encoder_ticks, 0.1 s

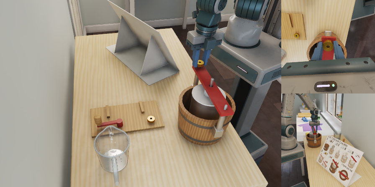R joints -31 11 -13 132 4 37 114, 389 107 231, 0 0 -100, -99 17 0, 28. Torso joints 595. Base. Camera 927 646 724, -36 -66 -66, -88 48 0
1701,2174,1895,3555,2092,2471,3345,28,595,0,0,2048

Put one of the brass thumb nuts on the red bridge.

1653,2182,1843,3558,2121,2460,3647,0,594,0,0,2048
